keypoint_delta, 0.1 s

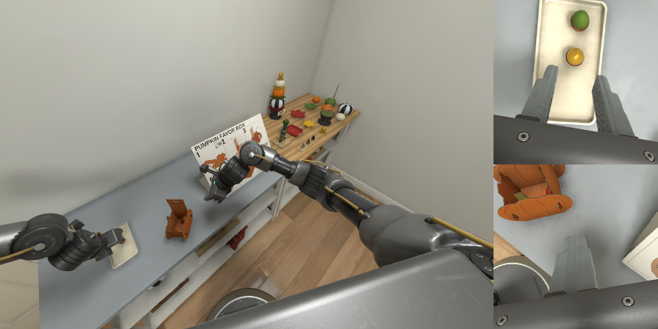R -159 575 362, -59 81 0, 1 0 100, 0. L -495 641 213, -27 88 38, 82 0 58, 36. Base. Camera 719, 0 72 69, 100 0 0

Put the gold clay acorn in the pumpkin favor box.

R500500500499500496499500505 L491522512499499501499500500 B500500500
